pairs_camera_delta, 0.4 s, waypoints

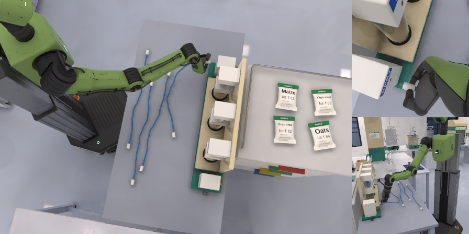R 162 -286 1536, 51 -45 73, -10 81 57, 4, tips 18 33 107, 18 57 108, 6 45 63, -10 43 55. Base. Camera 1533, -1 -22 -97

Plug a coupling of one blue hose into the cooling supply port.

position x=+19 y=+3 z=-1 rotation rx=+0.7 ry=+1.6 rz=+1.0 grip=-4 thumb thumb_x=+2 thumb_y=+10 thumb_z=-5 index index_x=+3 index_y=-12 index_z=-8 middle middle_x=+0 middle_y=+0 middle_z=+0 ring ring_x=+0 ring_y=+0 ring_z=+0 | base forward=+0 left=+0 turn_left=+0.0
